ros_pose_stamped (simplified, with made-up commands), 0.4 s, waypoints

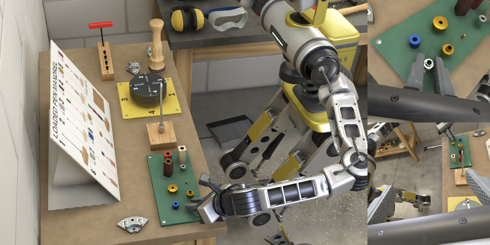R 419 -126 391, -14 83 -54, 99 9 -11, 110. L 495 373 27, 40 -64 -66, -85 -53 0, 15. Base. Camera 819 1247 1146, -24 -71 -66, -96 29 3
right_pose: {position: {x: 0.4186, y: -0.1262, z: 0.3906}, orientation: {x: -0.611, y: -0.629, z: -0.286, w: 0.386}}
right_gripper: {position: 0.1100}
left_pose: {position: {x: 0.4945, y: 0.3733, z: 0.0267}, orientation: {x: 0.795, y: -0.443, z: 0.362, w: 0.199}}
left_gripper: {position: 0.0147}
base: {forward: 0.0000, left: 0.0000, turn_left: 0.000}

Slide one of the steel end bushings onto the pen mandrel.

left_pose: {position: {x: 0.4946, y: 0.3667, z: 0.0874}, orientation: {x: 0.798, y: -0.438, z: 0.364, w: 0.197}}
left_gripper: {position: 0.0001}
base: {forward: -0.0002, left: 0.0000, turn_left: 0.000}
